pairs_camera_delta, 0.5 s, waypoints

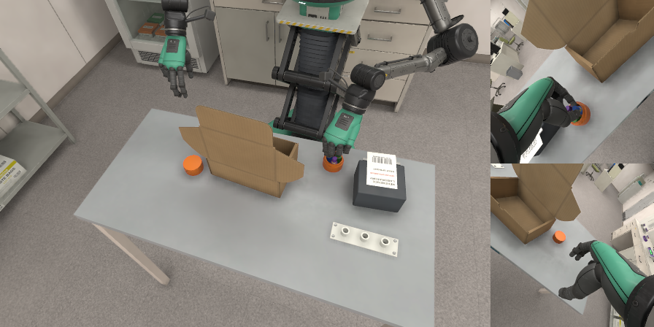R -179 -242 924, 9 59 80, -19 80 -57, 73, tips 15 2 125, 24 91 125, 6 91 125, -10 40 66, -22 39 59. L 241 -34 859, 10 57 82, 59 -69 41, 1, tips 15 -34 124, 16 -56 126, 6 -45 63, -10 -43 56, -22 -42 51. Base. Camera 747, -9 -59 -80

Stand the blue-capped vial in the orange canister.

R: position x=+0 y=+20 z=-3 rotation rx=-0.3 ry=+2.4 rz=+0.1 thumb thumb_x=+0 thumb_y=+0 thumb_z=+0 index index_x=+0 index_y=+0 index_z=+0 middle middle_x=+0 middle_y=+0 middle_z=+0 ring ring_x=+0 ring_y=+0 ring_z=+0 little little_x=+1 little_y=+0 little_z=+0 | L: position x=+0 y=+2 z=+3 rotation rx=-0.1 ry=+0.0 rz=+0.0 grip=-1 thumb thumb_x=+0 thumb_y=-2 thumb_z=-1 index index_x=+1 index_y=+4 index_z=-1 ring ring_x=+0 ring_y=+0 ring_z=+0 little little_x=+0 little_y=+0 little_z=+0
